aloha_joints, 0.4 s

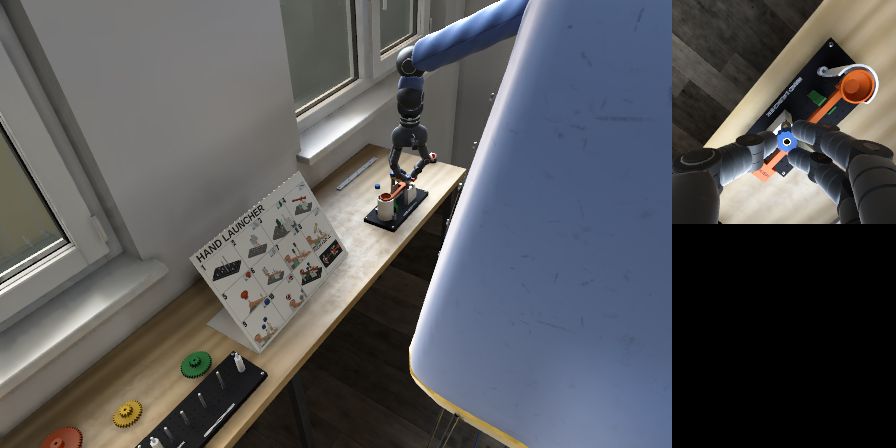R joints 74 75 -101 93 -63 -6 69, 608 -672 898, 0 0 -100, 79 62 0, 12, tips 0 -18 177, 15 17 178, -15 15 177. Torso joints 910. Base. Camera 8 454 1701, 50 -61 -62, -81 -58 -8
[1.286, 1.310, -1.771, 1.624, -1.098, -0.104, 1.203, 0.08, 0.000, -0.018, 0.177, 0.015, 0.017, 0.178, -0.015, 0.015, 0.177, 0.910, 0.000, 0.000, 0.000]

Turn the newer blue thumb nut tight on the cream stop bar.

[1.215, 1.314, -1.676, 1.623, -1.120, -0.117, 1.957, 0.00, 0.000, -0.008, 0.173, 0.015, 0.010, 0.175, -0.015, 0.010, 0.176, 0.910, 0.000, 0.000, 0.000]
